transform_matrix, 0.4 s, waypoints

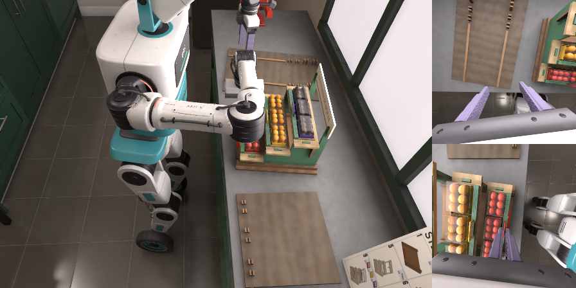R 358 27 955, 8 1 -100, -99 -8 -8, 7. L 330 350 1029, 0 0 -100, 34 -94 0, 86. Base. Camera 331 -782 1816, -5 61 -79, 99 13 4
right matrix: 0.081 -0.993 0.080 0.358 -0.997 -0.081 0.012 0.027 -0.006 -0.081 -0.997 0.955; gripper: 0.007
left matrix: 0.940 0.340 0.001 0.330 0.340 -0.940 0.005 0.350 0.002 -0.004 -1.000 1.029; gripper: 0.086
base: 0.000 0.000 0.000

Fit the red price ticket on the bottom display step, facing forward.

right matrix: 0.081 -0.995 0.055 0.355 -0.997 -0.081 0.010 -0.038 -0.006 -0.056 -0.998 1.015; gripper: 0.047
